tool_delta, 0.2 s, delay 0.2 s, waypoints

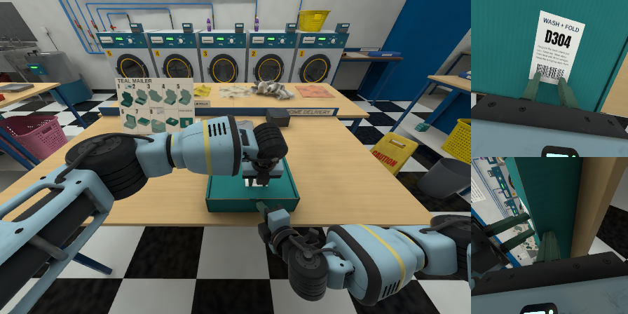R 79 445 263, -29 37 88, 11 93 -36, 0. L 74 417 336, -1 97 24, 100 0 2, 36. Base. Head 0 42. Camera 514, 0 67 74, 100 0 0

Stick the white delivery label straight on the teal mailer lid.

R500499501500500500501 L494500505500498502501 B501500500 E499499
